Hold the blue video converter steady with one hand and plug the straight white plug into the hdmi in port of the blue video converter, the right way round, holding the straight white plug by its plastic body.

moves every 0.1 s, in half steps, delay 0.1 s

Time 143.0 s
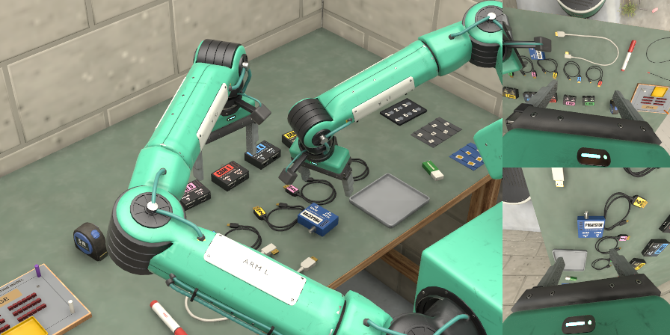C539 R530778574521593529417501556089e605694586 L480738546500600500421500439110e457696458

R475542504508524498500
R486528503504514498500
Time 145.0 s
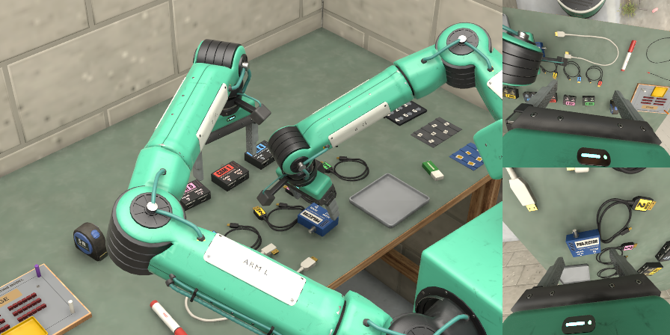C539 R526793576528592529427501568089e594704583 L480738546500600500421500439110e457696458

R510538506
R509526504
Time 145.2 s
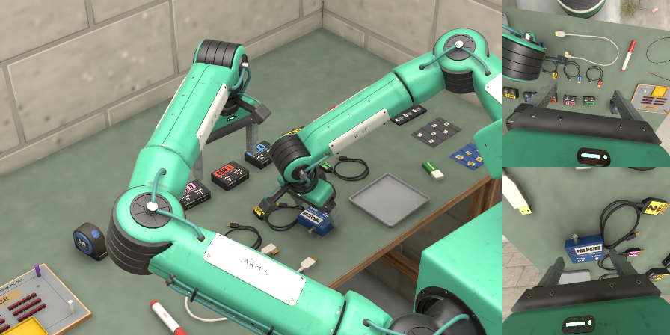C539 R527800577528592528427501568089e594709585 L479738546500600500421500439110e457696458

R507516501
R504508500
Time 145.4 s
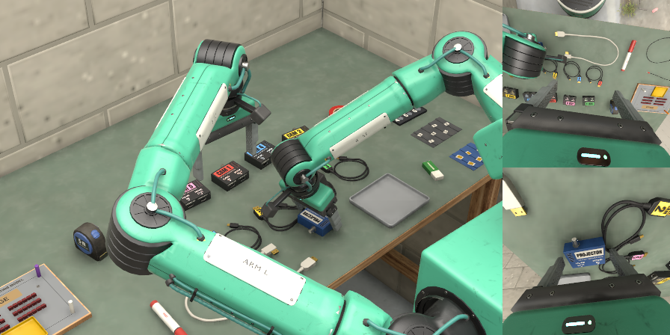C539 R528801577528592528427501568089e594709585 L480738546500600500421500439110e457696458

hold
hold
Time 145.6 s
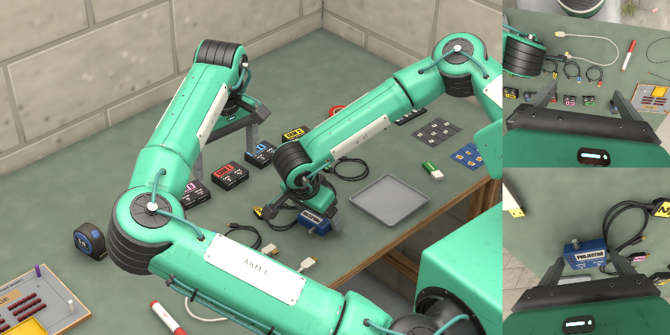C539 R528802577528592528427501568089e594710585 L480738546500600500421500439110e457696457

R502498499500500500460
R502498499500500500460
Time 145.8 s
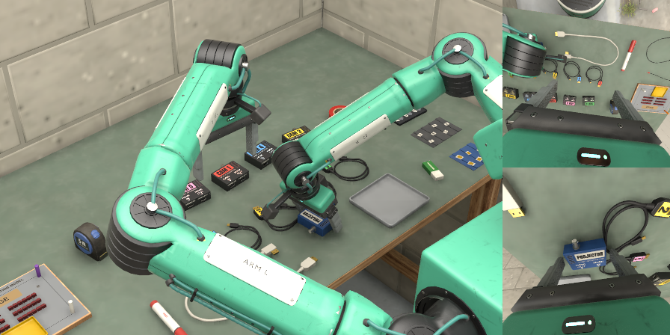C539 R528802577528592528427501568081e594710585 L480738546500600500421500439110e457696457

R502498499500500500460
R502498499500500500460
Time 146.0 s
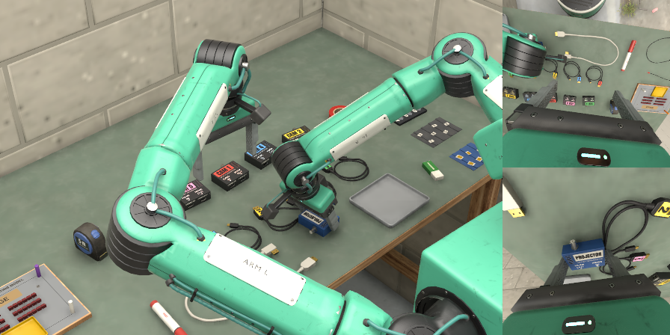C539 R528802577528592528427501568071e594710585 L480738546500600500421500439110e457696457

R502498499498500501460
R502498499498500501460
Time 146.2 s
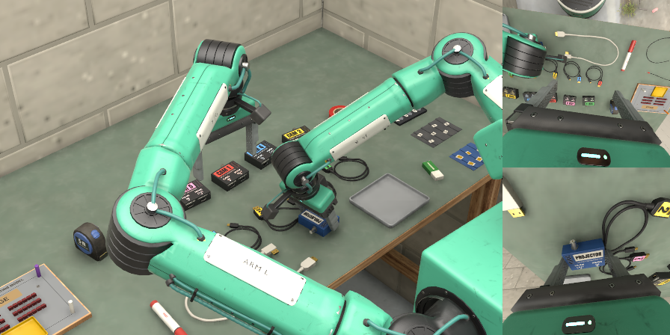C539 R528802577528592528427502568071e594710585 L480738546500600500421500439110e457696458

hold
hold
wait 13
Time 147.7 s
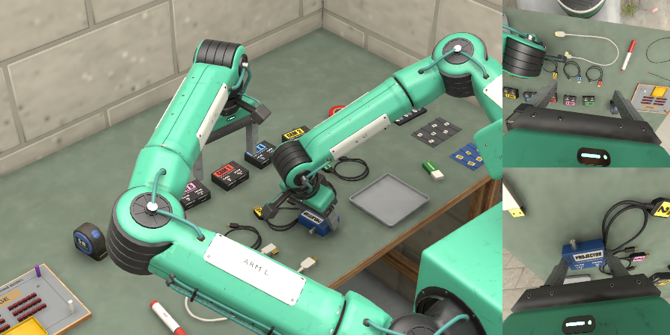C539 R528802577528592528427502568071e594710585 L480738546500600500421500439110e457696458

hold
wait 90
R502500499501498502512
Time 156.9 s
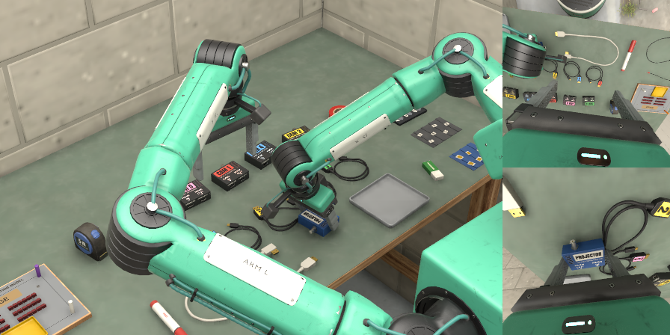C539 R528802577528592528427502568071e594710585 L480738546500600500421500439110e457696458

hold
R502498499500500500500
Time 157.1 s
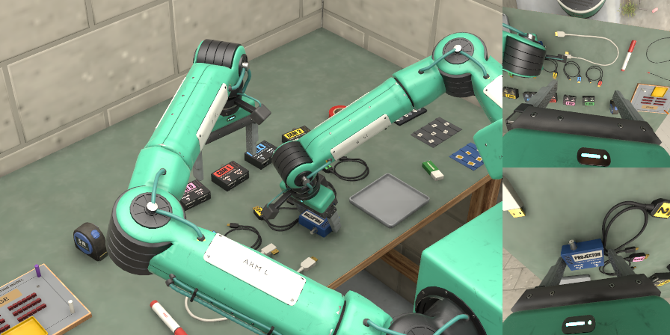C539 R528802577527592528426501568083e594710585 L480738546500600500421500439110e457696458

R502492499
R502488499
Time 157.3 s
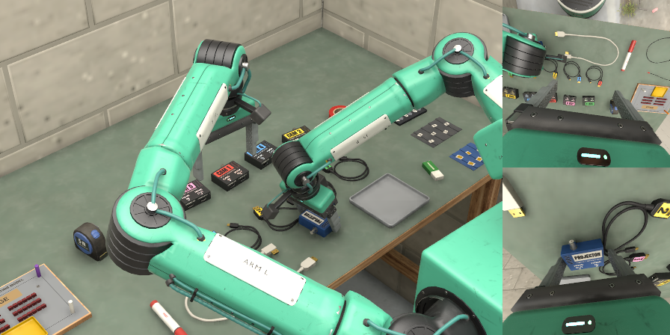C539 R528802577528592528426501568083e594710585 L480738546500600500421500439110e457696458

hold
R504496500
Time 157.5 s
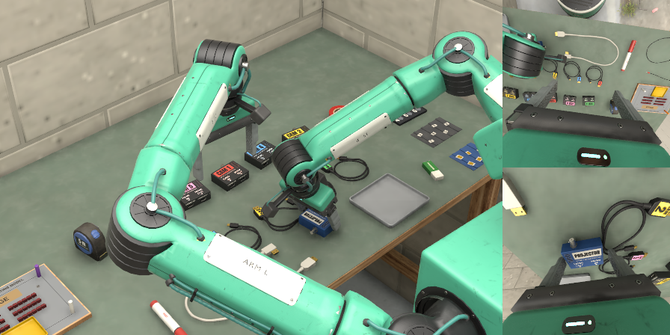C539 R528801577528592528426501568083e594709585 L480738546500600500421500439110e457696458

R504498500500500500460
R502498499500500500460
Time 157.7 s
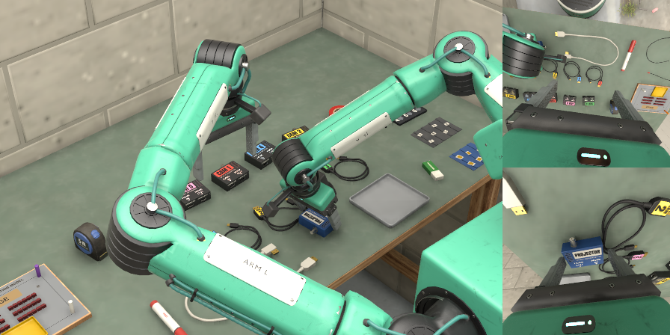C539 R528801577528592528426501568083e595709585 L480738546500600500421500439110e457696458

R502498499500500500460
R502498499500500500490
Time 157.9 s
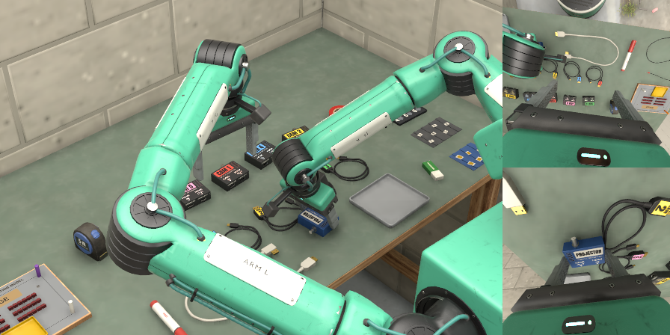C539 R528801577528592528426501568069e595709585 L480738546500600500421500439110e457696458

R502498499500500500490
R502498499500500500490
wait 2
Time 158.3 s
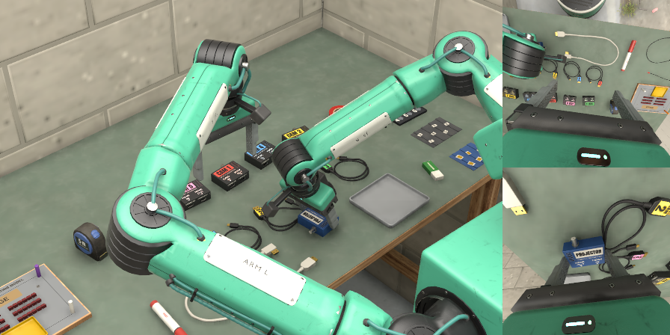C539 R528801577528592528427502568069e594709585 L480738546500600500421500439110e457696458

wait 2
R504490498501496502500
R504482498503492501500
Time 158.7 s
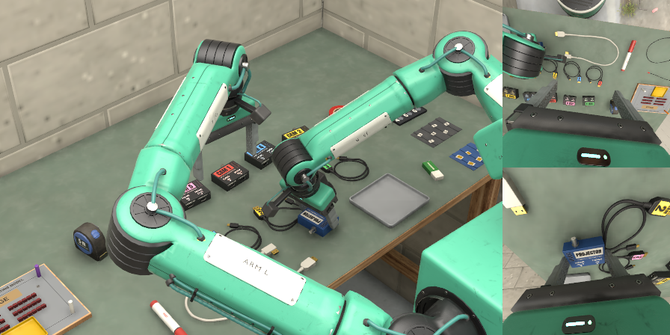C539 R528801577528592528426501567069e594709585 L480738546500600500421500439110e457696458

R503478496502486499500
R503480496502482499500e503482496
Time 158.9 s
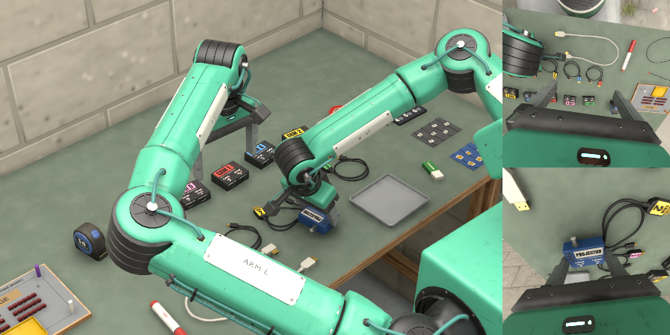C539 R528799577526592530423501564069e595708585 L480738546500600500421500439110e457696457

R504488498502482499500
R504494495500484500500
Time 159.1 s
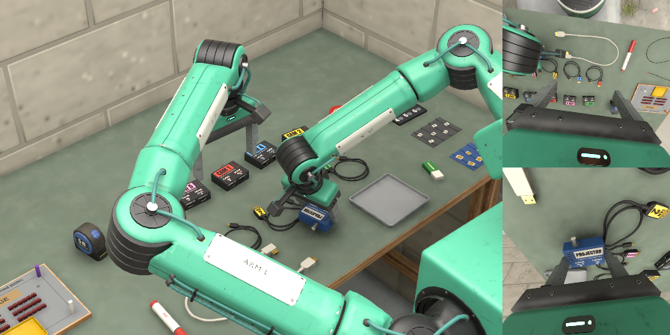C539 R528797576524591533418501557069e596705585 L480738546500600500421500439110e457696457

R504496495500480500500
R503498496500472500500
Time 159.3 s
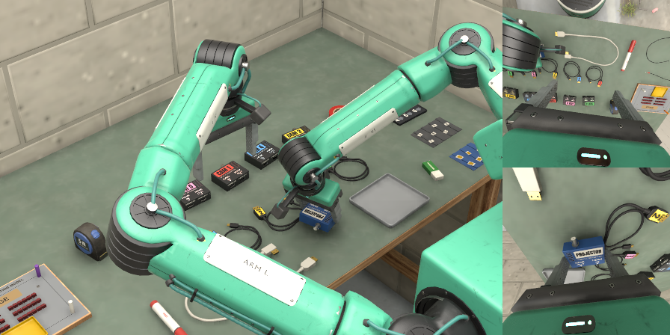C539 R528797576521591535414501551069e597704585 L479738546500600500421500439110e457696458

R504498495500468500500
R506498494500464500500
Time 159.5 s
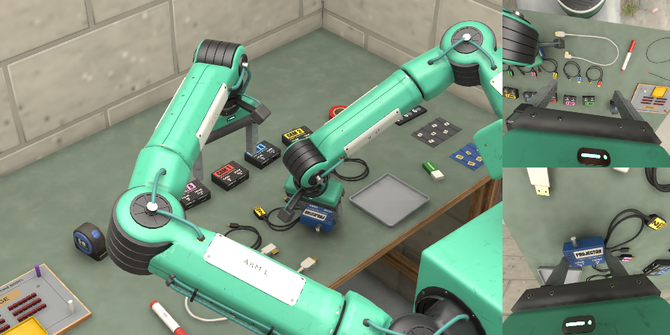C539 R529797576517591537408501540069e598703586 L480738546500600500421500439110e457696458

R503498494500464500500
R503498494500466500500
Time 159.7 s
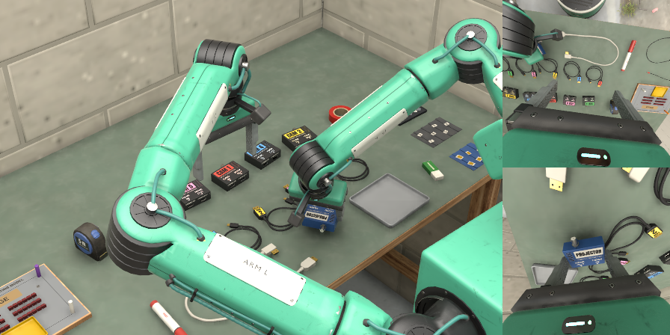C539 R529797575512591539404500529069e599703586 L480738546500600500421500439110e457696458

R504498495500470500500
R504498495500474500500
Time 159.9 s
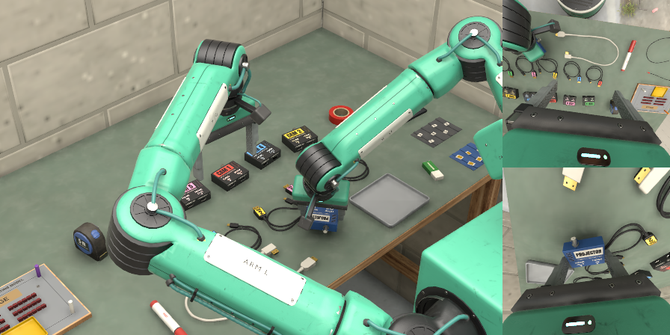C539 R529797575507591540401500517069e601702587 L480738546500600500421500439110e457696458

R503498496500480500500
R503498496500484500500
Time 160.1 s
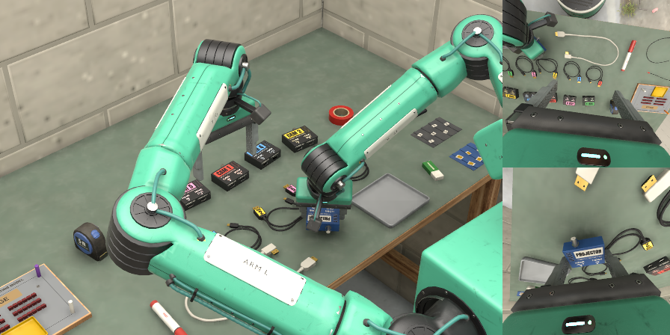C539 R529797574503591541400500507069e602702587 L480738546500600500421500439110e457696458

R503498496500480500500
R503498496500474500500
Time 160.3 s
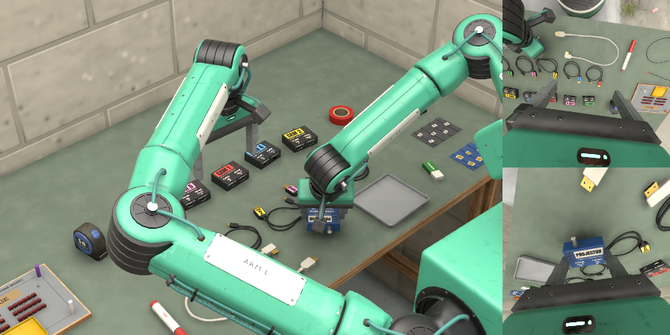C539 R529797574500591541400500498069e604701588 L480738546500600500421500439110e457696458

R503498496500468500500e514492504
R504498495500466500500
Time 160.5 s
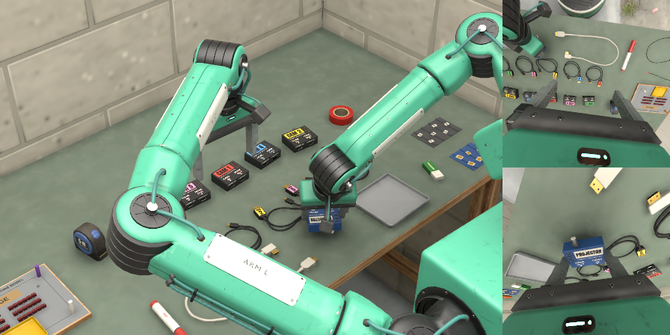C539 R529797574496591540401500490069e605701588 L480738546500600500421500439110e457696458

R504496495500472500500 L505502497500496500500
R503498496500478500500 L510506497499490498500
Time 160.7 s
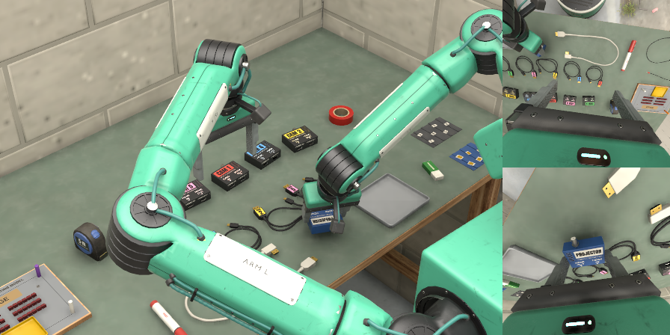C539 R530797573490591539403500475069e608700589 L480739546500600500421500438110e457696457

R501498497500482500500 L515512494497482495500
R503498496500482500500 L520518491494474494460
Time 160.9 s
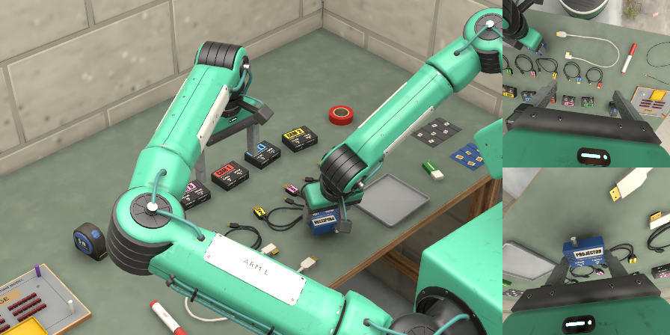C539 R529797573487591539405500468069e609700590 L481740546502600499426500433110e457696458

R503496496500478500500 L525522491494468492460
R503498496500472500500 L528524492494466489460
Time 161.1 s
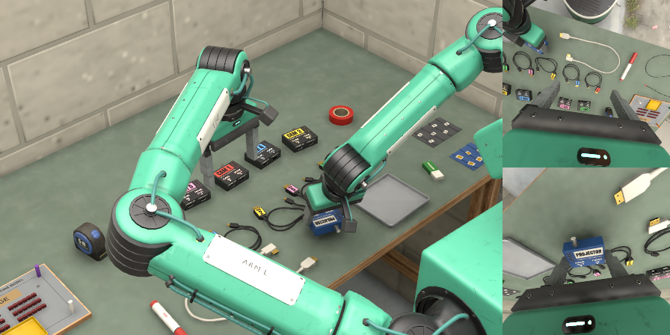C539 R529797573485591538407500462069e610700590 L483742545504600497432500427089e457697458

R504498495500468500500 L528526492494466489460
R503498494500466500500 L527528490494466489500
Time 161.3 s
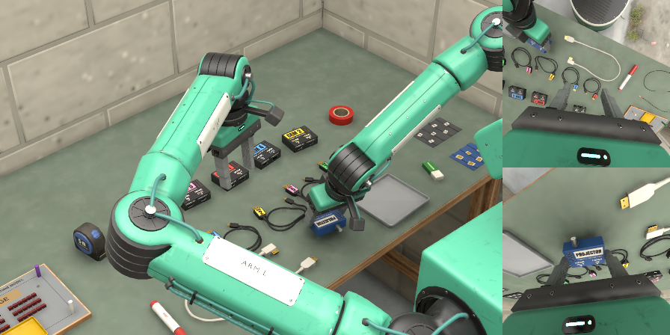C539 R530797572479591535414500449069e613699591 L486746544509599495445501416039e456699458

R503498496500472500500 L527526490494464489500
R503498496500478500500 L528526492495464491500e496508497
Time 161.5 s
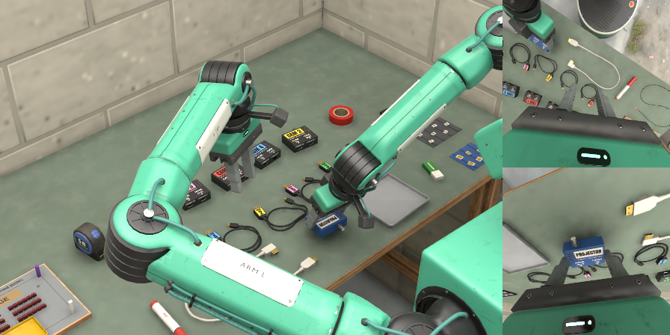C539 R530797572476591533419500441069e615699592 L489748543513599495454502411038e456700458

R503498496500482500500 L528528492497466490500
R501498497500484500500 L528526492496466488500
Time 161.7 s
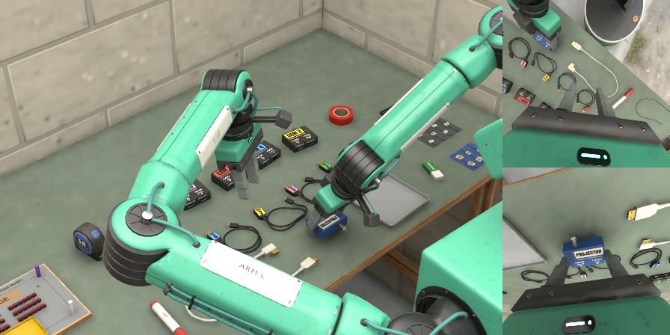C539 R530797572473591531425500434069e617699593 L492752543518598496470502405038e455701456

R501498497500478500500 L526526493496466488500
R502498495500470500500 L525524496497468490500
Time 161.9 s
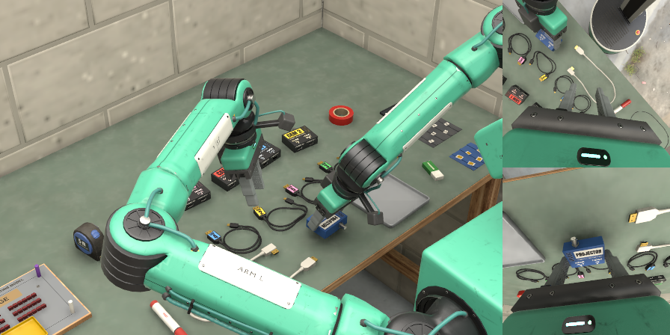C539 R530797572471591528431500428069e619699593 L495756542523597497483501401038e454703455

R504500495500466500500 L522522495498474492500
R503500496500468500500e515498503 L518516495501478493500
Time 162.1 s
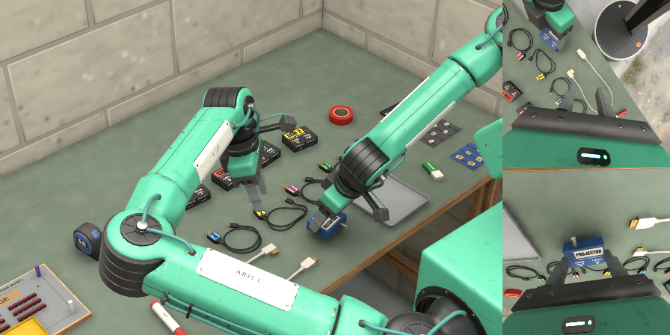C539 R530797571467591524441500419069e621700594 L497758542526596499494501400038e453705455

R503500496500474500500 L516514496502480495500
R503500496502480499500 L516516496501480493500
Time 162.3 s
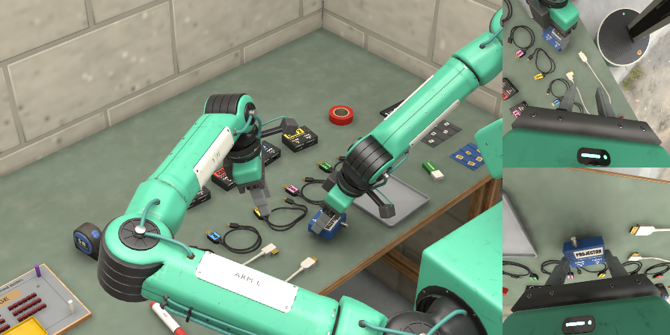C539 R530797571465591521448500414069e622699594 L499760541528596501500501400038e453705454

R501498497500482500500 L521526498500476491500
R501498497500482500500 L526534498502468490500e494514489
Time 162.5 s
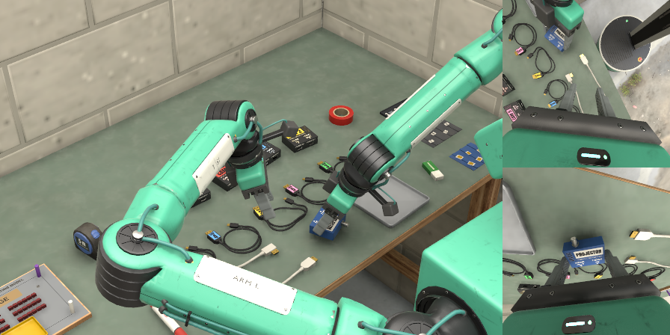C539 R530797571464591519455501411069e623699594 L500762541531595503508501400038e452707453

R503500496500476500500 L529538498502466490500
R503498496500468500500 L529540498503464489500
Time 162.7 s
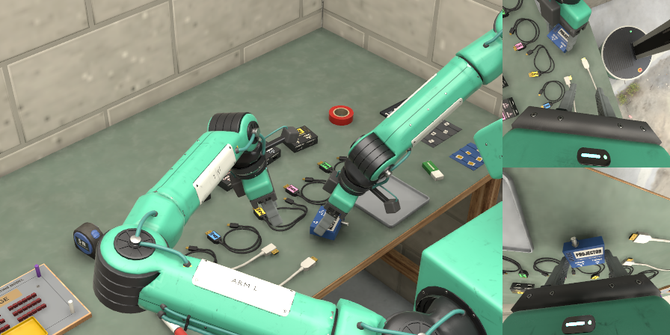C539 R530798571463591516462501408069e624699594 L503766541533594508521501402038e452708451

R504498498500466500500 L530546502504464491500
R503500496500466500500 L530548502504466491500
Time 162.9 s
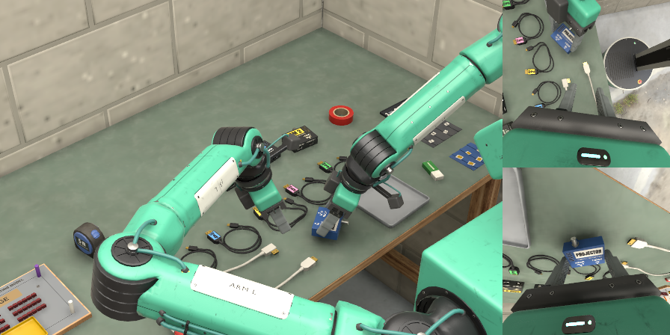C539 R530798570460591510477500403069e627699595 L507773541536592516538501407038e450711449

R503500496500464500500 L530548502506464490500
R503500496500464500500e508502502 L528548501506464490500
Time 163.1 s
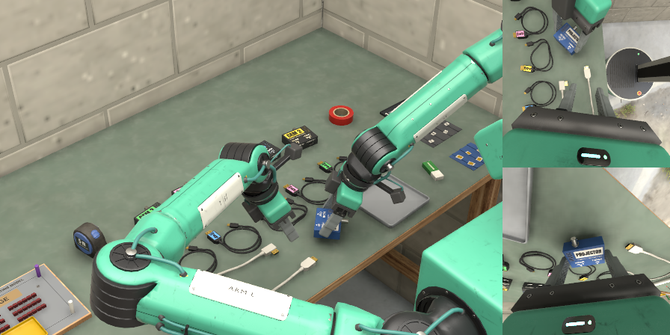C539 R530798570460591505488500401069e628700595 L510777542537591520547501412038e450713448

R503504496500466500500 L525548500504468491500
R501508497500472500500 L523540501505472493500
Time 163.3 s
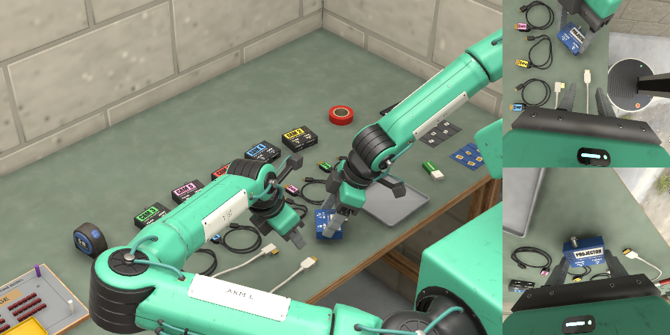C539 R530798570459591500502500400069e629700596 L513783542537589527558501419038e449715447

R501508497500484500500 L516524501504484495500
hold
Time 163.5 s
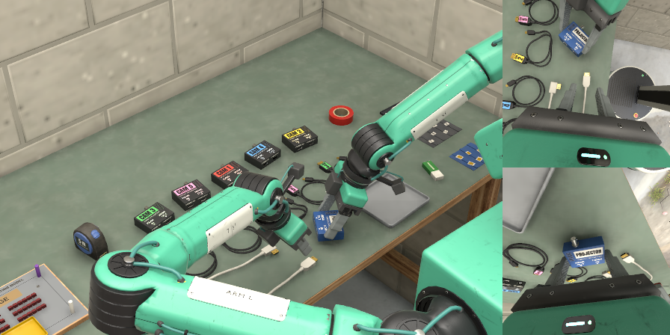C539 R530799570460591496511500401069e630701596 L515787542536587532566500425038e449716447

hold
L501496497500500500500
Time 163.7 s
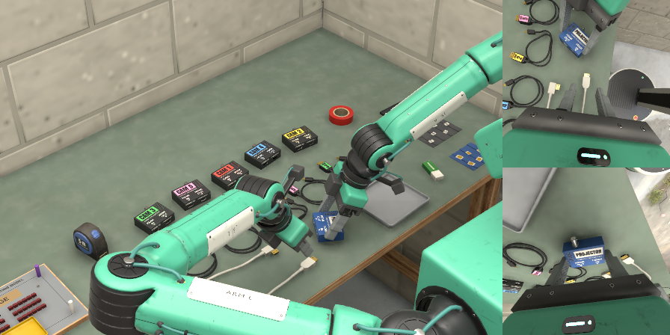C539 R530800570460591495512500401069e630702596 L515787542536587533566500425038e449717447

hold
hold
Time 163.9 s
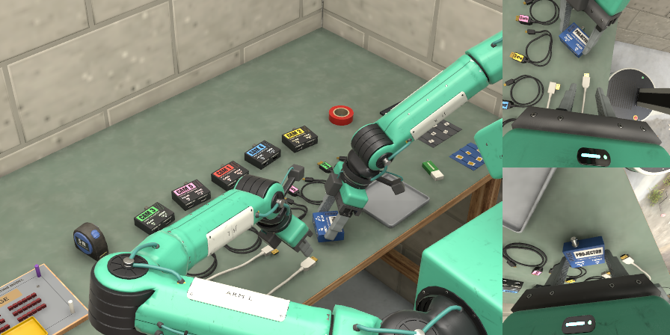C539 R530800570460591495512500401069e630702596 L515787542537587533566500425038e449717447

hold
L504498498
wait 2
